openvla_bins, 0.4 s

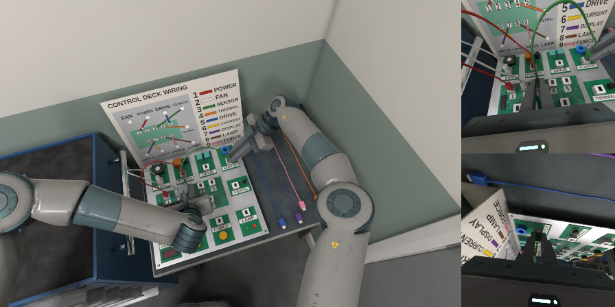R 4 13 848, -59 55 60, 29 83 -48, 15. L -140 118 792, -17 -25 95, 96 -27 10, 11. Base. Camera 805, -5 -49 -87

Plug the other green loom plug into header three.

128 127 126 127 128 128 57 128 126 127 128 128 127 49 128 128 128
